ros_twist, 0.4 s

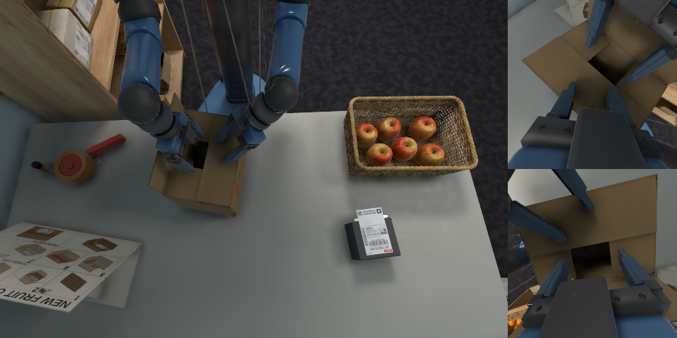R 529 -76 223, 6 23 -97, 98 -20 2, 94. L 523 7 213, 28 -66 -70, -92 -40 1, 59. Base. Camera 792 99 879, -30 -2 -95, 3 100 -3

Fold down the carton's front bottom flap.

right_twist: {linear: {x: 0.007, y: -0.114, z: 0.185}, angular: {x: 0.46, y: -0.34, z: -0.74}}
right_gripper: {position: 0.056}
left_twist: {linear: {x: 0.000, y: 0.000, z: 0.000}, angular: {x: 0.00, y: 0.00, z: 0.00}}
left_gripper: {position: 0.060}
cmd_vel: {linear: {x: 0.000, y: 0.000}, angular: {z: 0.000}}
